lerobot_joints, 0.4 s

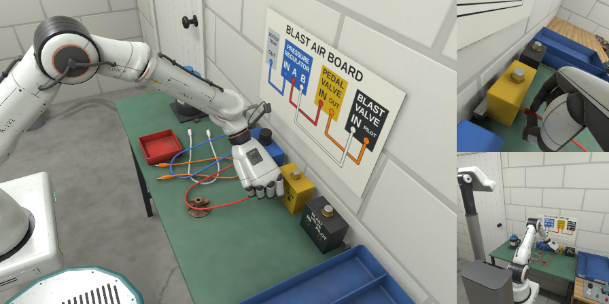R joints -3 45 85 -68 59 116, 762 -103 39, 25 0 -97, 0 -100 0, 0, tips 25 52 154, 26 79 157, 9 64 89, -15 61 80, -32 59 73. Torso joints 513. Base. Camera 353 -635 796, 33 66 -67, 90 -44 1
{"j1.pos": -2.8, "j2.pos": 45.2, "j3.pos": 85.3, "j4.pos": -68.0, "j5.pos": 59.3, "j6.pos": 116.5, "grip.pos": 0, "thumb_x.pos": 25.1, "thumb_y.pos": 52.1, "thumb_z.pos": 154.1, "index_x.pos": 26.0, "index_y.pos": 78.6, "index_z.pos": 156.7, "middle_x.pos": 9.2, "middle_y.pos": 64.2, "middle_z.pos": 89.5, "ring_x.pos": -14.6, "ring_y.pos": 60.9, "ring_z.pos": 80.3, "little_x.pos": -31.7, "little_y.pos": 58.8, "little_z.pos": 72.8, "t1.pos": 512.8, "forward.pos": 0.0, "left.pos": 0.0, "turn_left.pos": 0.0}

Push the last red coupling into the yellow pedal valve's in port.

{"j1.pos": -2.8, "j2.pos": 45.6, "j3.pos": 84.7, "j4.pos": -67.9, "j5.pos": 59.5, "j6.pos": 116.2, "grip.pos": 0, "thumb_x.pos": 25.1, "thumb_y.pos": 54.6, "thumb_z.pos": 153.1, "index_x.pos": 26.0, "index_y.pos": 76.6, "index_z.pos": 155.7, "middle_x.pos": 9.2, "middle_y.pos": 62.5, "middle_z.pos": 94.1, "ring_x.pos": -14.5, "ring_y.pos": 59.8, "ring_z.pos": 83.2, "little_x.pos": -30.1, "little_y.pos": 57.7, "little_z.pos": 75.6, "t1.pos": 512.8, "forward.pos": 0.0, "left.pos": 0.0, "turn_left.pos": 0.0}
